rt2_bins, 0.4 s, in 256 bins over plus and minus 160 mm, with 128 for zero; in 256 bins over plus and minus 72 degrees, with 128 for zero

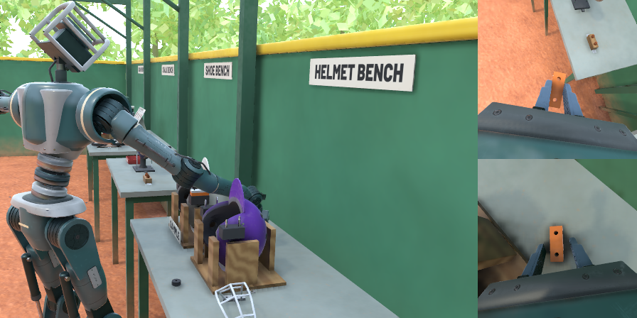R 575 -454 17, 44 21 -87, 43 -90 -1, 47. L 460 499 321, 50 30 -81, 51 -86 -1, 23. Base. Camera -899 -1474 640, 79 59 -18, 61 -79 3

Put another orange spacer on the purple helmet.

0 128 128 128 128 128 128 228 128 128 128 128 128 128 229 128 128 128
